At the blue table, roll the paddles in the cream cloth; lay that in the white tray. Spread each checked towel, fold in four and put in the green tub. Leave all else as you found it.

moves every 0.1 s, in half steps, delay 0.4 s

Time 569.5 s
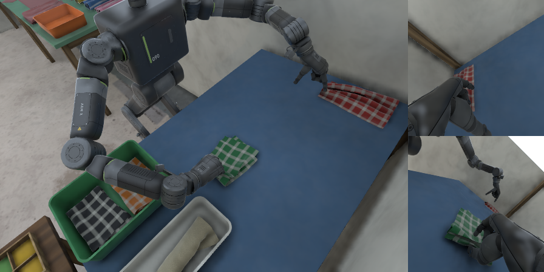C552 R489676347527592530561460569022t515521624i515573625m507544570r490541562l479539556e393630341 L589657426500600500415500552070t515511623i515396624m507457574r490460566l478461560e550618516

R499486503493500505500r500500502
R499480503490500508500
R501472502489500509500
R501466502486500512500e507466486
R499464503484500513500
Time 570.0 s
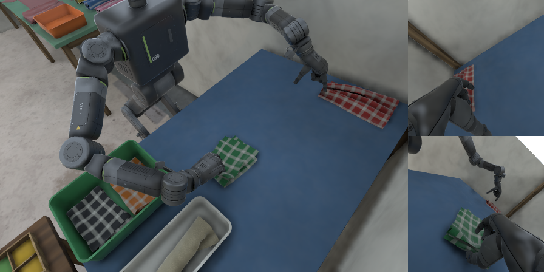C552 R489674347523594526562465570028t515517624i515576625m507544574r490541565l479539559e393629341 L589657426500600500415500552070t515511623i515396624m507457574r490460566l478461560e550618516

R498468501486500512500
R498476501490500508500
R498486501495500504500
hold
hold
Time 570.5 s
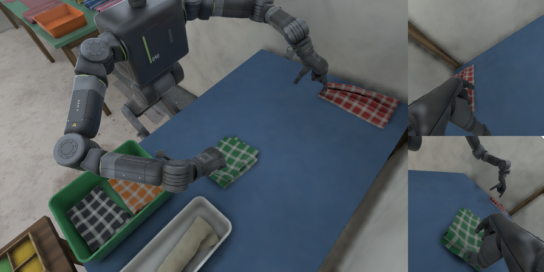C552 R489667347514598515565480573028t515517624i515576625m507544574r490541566l479539559e394622338 L589657426500600500415500552070t515511623i515396624m506457574r490460566l478461560e550618516

hold
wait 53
R496508495t500501500
R494520490t500505500i500496500
R490530487
R491534489t500504500i500496500
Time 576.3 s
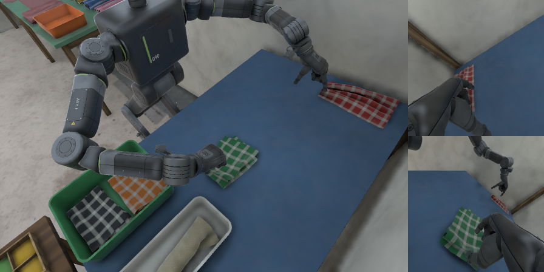C552 R489666347512598513565482574028t515517624i515576625m507544574r490541566l479539559e395620337 L589657426500600500415500552070t515511623i515396624m507457574r490460566l478461560e550618516

R494534492t500501500i500499500
R497530497t500505499i500495499m500500498r500500499l500501499
R498524501t500499500i500500501m499500500r499500500l500501500
R499522503t500503500i500496500m500500499r500500499l500500499
R498518501t500499501i500500501m500500501r500500501l500500501
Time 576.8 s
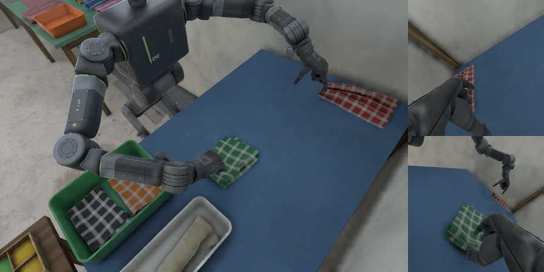C552 R487673344512598513565482574021t515522624i515572625m507544574r490541566l479539559e394623338 L589657426500600500415500552070t515511623i515396624m506457574r490460566l478461560e550618516

R500512500t500503500i500496499r500499500l500499500
Rt500499500i500501500r500500501l500500501
Ri500501500m500500501
hold
hold
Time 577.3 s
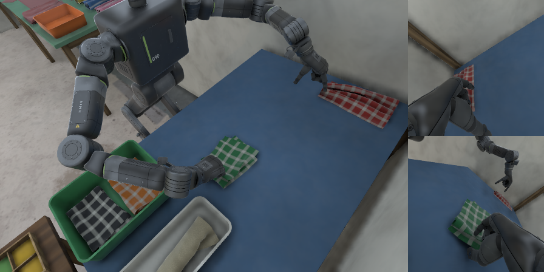C552 R487678344512598513565482574017t515524624i515570625m506543573r490540566l479539559e395626339 L589657426500600500415500552070t515511623i515396624m507457574r490460566l478461560e550618516

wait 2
Rt500505500i500495500
hold
Ri500495500
Rt500504500i500495500
Ri500495500
Rt500504500i500494500
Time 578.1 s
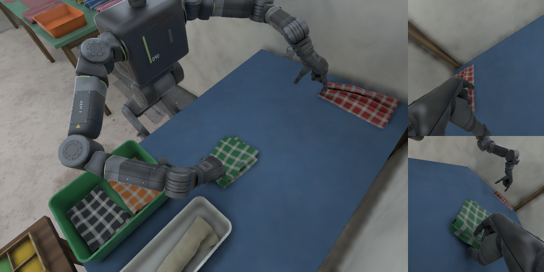C552 R487678344512598513565482574014t515527624i515567626m506543574r490540566l479539560e395626339 L589657426500600500415500552070t515511623i515396624m507457574r490460566l478461560e550618516

Rt500504500i501494500
Rt500504500i501494500
Rt500504500i501494500
Rt500504500i501494500
Rt500504500i501493499
